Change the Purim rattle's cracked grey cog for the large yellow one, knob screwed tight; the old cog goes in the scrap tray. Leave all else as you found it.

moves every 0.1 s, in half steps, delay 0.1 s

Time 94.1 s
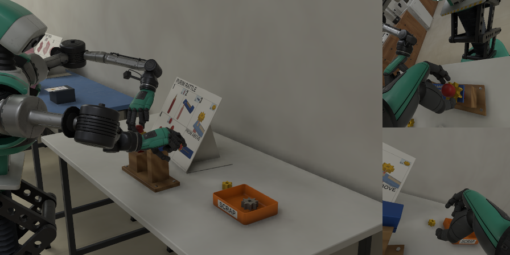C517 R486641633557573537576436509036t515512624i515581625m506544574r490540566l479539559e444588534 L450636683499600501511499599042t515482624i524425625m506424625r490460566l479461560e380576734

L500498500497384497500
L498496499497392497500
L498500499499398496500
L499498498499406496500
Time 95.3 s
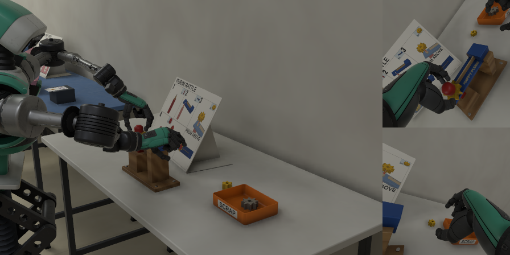C517 R485640633557573537576436509036t515512624i515581625m506544574r490540566l479539559e444587534 L450636683500600499405499467042t515482624i524425625m506424625r490460566l479461560e372575737

L502498499502382499500t500495500i499505500m500505500e613478444
L500500500502384499500t500495500i500505500m500505500
L500500500502392501500t500495500i500505500m500505500e590488438
L498502501501404502500t500496500i500505500m500505500e568472442
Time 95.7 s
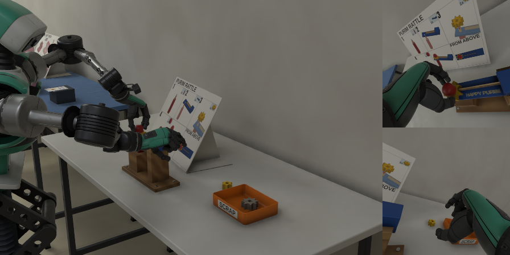C517 R486640633557573537576436509036t515512624i515581625m506544574r490540566l479539559e444587535 L450636684501600499458500409033t515477625i524429625m506429625r490460566l479461560e391572727

L498498501502426501500t500496500i500505500m500505500
L498496501502450501500t500495500i500505500m500506500
L498500499501486502500t500499500i500501500m500501500
L498500501501518502500t501492498i499504499m500504498r500500499l500499499e493492504
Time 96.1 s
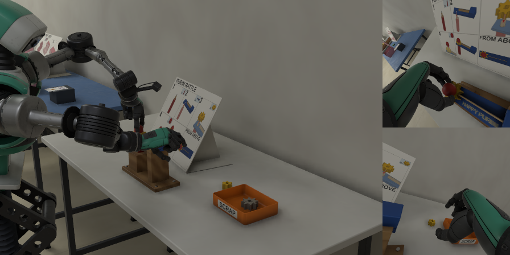C517 R486641633557573537576436509036t515512624i515581625m506544574r490540566l479539559e444587534 L450635683501600500502500400026t514475625i524433626m506434626r490460566l479461560e398569721

L498500501501552502500t502485496i499507498m500507497r500500497l500500497
L499500498501576502500t502480494i499510497m500509496l501500497
L499498498501596502500r500500497l501500497e435496548
L498498499498608501500i498511497m499510497r500500497l501499497
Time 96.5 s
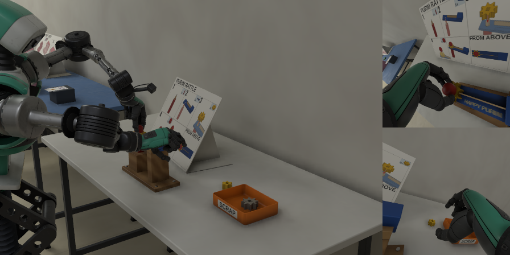C517 R486640633557573537576436509036t515512624i515581625m506544574r490540566l479539559e444587534 L450636683500600500456500410024t515473624i524434625m507434625r490460563l479461557e390568727

L498498499498614501500e397514562
L498500499500616500500r500500497l500500498
L498500499500618500500r500500497l500500498
L498500499500616500500e404532535
